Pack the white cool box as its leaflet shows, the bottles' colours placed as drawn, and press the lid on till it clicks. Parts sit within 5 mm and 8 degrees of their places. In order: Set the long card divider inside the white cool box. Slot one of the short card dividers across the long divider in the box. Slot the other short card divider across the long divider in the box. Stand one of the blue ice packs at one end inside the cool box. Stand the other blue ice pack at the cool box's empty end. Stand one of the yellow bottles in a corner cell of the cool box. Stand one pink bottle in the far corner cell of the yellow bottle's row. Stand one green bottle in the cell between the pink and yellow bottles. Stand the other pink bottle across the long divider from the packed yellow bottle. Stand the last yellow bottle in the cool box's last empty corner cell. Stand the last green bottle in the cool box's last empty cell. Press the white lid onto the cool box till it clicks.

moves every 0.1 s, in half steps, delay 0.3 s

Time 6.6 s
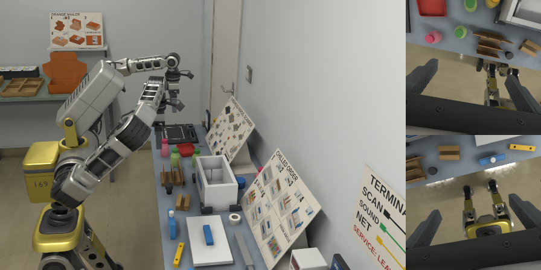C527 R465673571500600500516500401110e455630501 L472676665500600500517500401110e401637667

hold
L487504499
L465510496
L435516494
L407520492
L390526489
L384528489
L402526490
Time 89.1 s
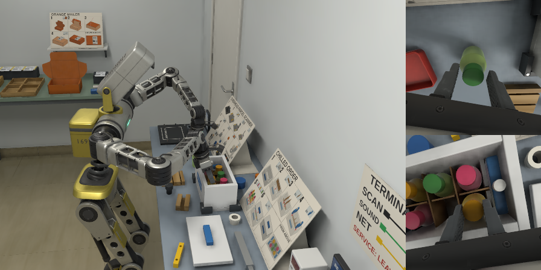C527 R518736603534594506517501401031e469683534 L501743680500600500492500400046e464662737

hold
hold
R500502500501500501515 L500500500500500500460
L500500500500500500460
L500500500500500500460
L500500500500500500490
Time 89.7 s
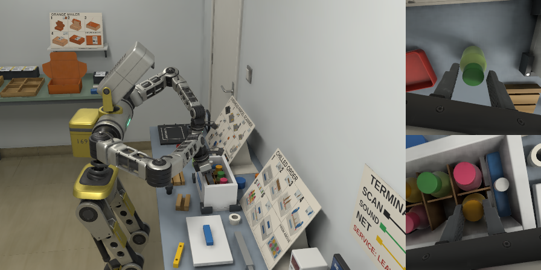C527 R518738604534594506517501401031e469685535 L501743680500600500492500400046e464662737

R500490500 L500492500500500500490
R500476500 L500478500500500500490e494486500
R500456500 L500458500e490476499
R499438499e500462503 L499442499
R499428484499520504500e500458503 L500420500500498500500
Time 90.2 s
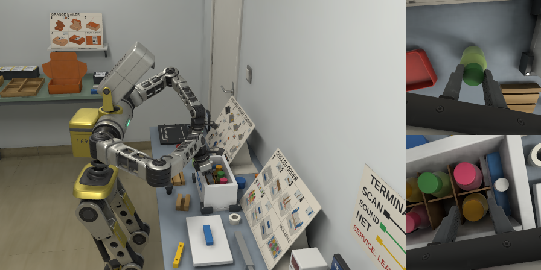C527 R518737604533594507516501401046e469685534 L501742680500600500492500400031e463662737

R497426458499552513500 L500398500500494500500
R494452424500572517500 L504386487500490500500
R491498387503578517500 L508390466500488500500
R491532364504578516500 L517416435501488501500e520452441
R493542360507576516500 L524454402501488501500e541460414
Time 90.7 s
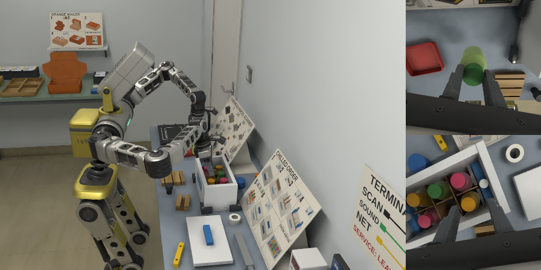C527 R517720598529596499492501400046e469676535 L500721680500600500495500400031e459654738

R493540363509574514500 L529482383501490499500e551476398
R491540364510574513500 L529496377499490499500e549492394
R491540367513576510500 L529500377499490499500e542500390
R494542373514576508500 L529502377499490499500e537506384
R496544400513566507500 L529500380499490499500e528512381
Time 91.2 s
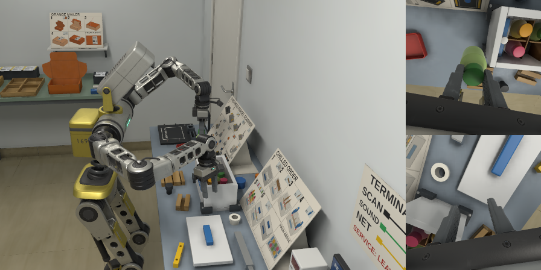C527 R515727565511599491433501426046e456679521 L505705660500600501504501400031e466644720

R497550443510550504500 L531500384499490499500e520520381
R499540479504530501500 L524500402499492499500e511522395
R500520494503512500500 L517500429499494499500
L511500460499496499500
L507500484
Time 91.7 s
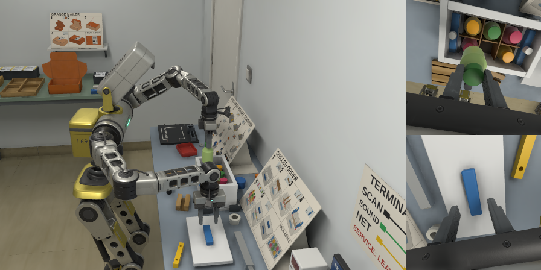C527 R513740536500600500401500483046e445684514 L513705625500600500515500401031e474646688

R500498503499500499500
hold
hold
R501516499 L500516503
R503534500499498501500 L500534503500498500500
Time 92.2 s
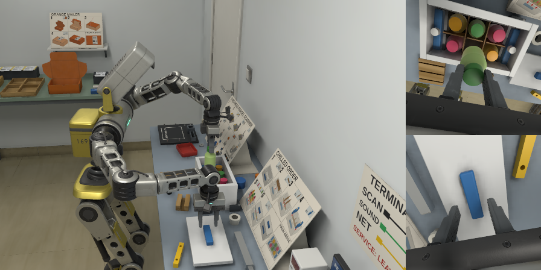C527 R513742536500600501401501486046e445684513 L515705617500600500517500401031e475649677

R501544501 L499548501
R500546500 L497554500
R500542500 L497554500e507516501
R500534500 L497554500
R500518500 L497556500
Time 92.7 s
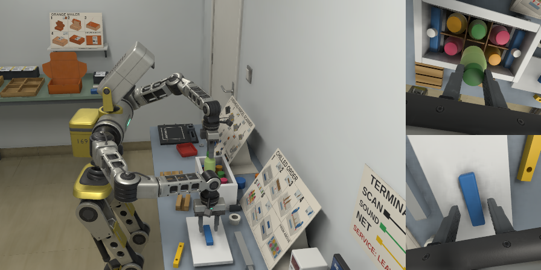C527 R514749536500600500401500485046e445686514 L515713617500600500518500402031e476652678

R500506500 L500562500
L500564500
L500562500
L500546500e504516493
L500528500e503510494
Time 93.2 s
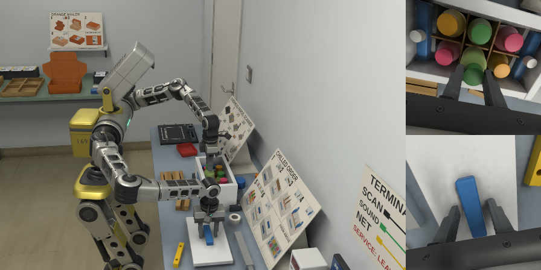C527 R514755536500600500401500485046e446688514 L515730617500600500518500402031e479658678

L500512500e501506499
Le501502499
hold
hold
hold
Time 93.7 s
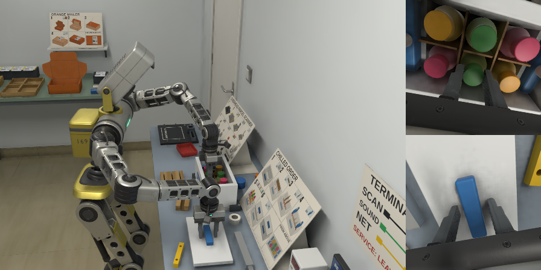C527 R514755536500600500401500485046e446688514 L515739617500600500518500402031e480663677

hold
R500500500500500500460 L500502500500500500515
R500500500500500500460
R500500500500500500469
hold
R500484500 L500490500
